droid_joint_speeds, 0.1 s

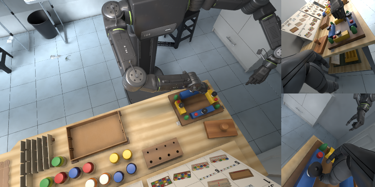R joints 73 6 -102 86 73 -39 0, 417 161 40, 0 0 -100, 10 100 -1, 18, tips 13 18 104, 13 60 105, 5 37 62, -8 33 55, -18 33 49. L joints 79 76 -104 72 136 -56 -85, 473 466 75, 0 0 -100, -51 86 0, 26, tips 13 -12 105, 13 -65 105, 5 -37 62, -8 -33 55, -18 -33 50. Torso joints 675. Base. Camera 695 -289 845, -42 14 -90, 33 94 -1

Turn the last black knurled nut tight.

[-0.04, 0.05, -0.05, 0.39, -0.49, -0.09, 0.55, 0.78, 0.000, 0.000, 0.000, 0.000, 0.000, 0.000, 0.000, 0.000, 0.000, 0.000, 0.000, 0.000, 0.000, 0.000, 0.000, 0.00, 0.02, 0.00, 0.01, 0.00, 0.00, -0.01, 0.68, 0.000, 0.000, 0.000, 0.000, 0.000, 0.000, 0.000, 0.000, 0.000, 0.000, 0.000, 0.000, 0.000, 0.000, 0.000, 0.000, 0.000, 0.003, 0.00]
